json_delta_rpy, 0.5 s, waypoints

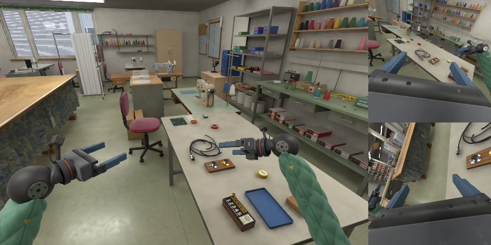R 763 -296 258, 62 68 -39, 39 -70 -60, 110. L 682 144 343, 70 -71 -7, -71 -70 3, 110. Camera 151 -15 673, 90 -14 -41, -15 -99 0

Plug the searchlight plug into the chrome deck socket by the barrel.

{"right": {"position": {"x": 116.8, "y": 81.4, "z": -93.4}, "rotation": {"roll": -14.5, "pitch": 19.4, "yaw": -13.2}}, "left": {"position": {"x": 0.0, "y": 0.4, "z": 0.1}, "rotation": {"roll": -0.1, "pitch": -0.1, "yaw": 0.0}}}
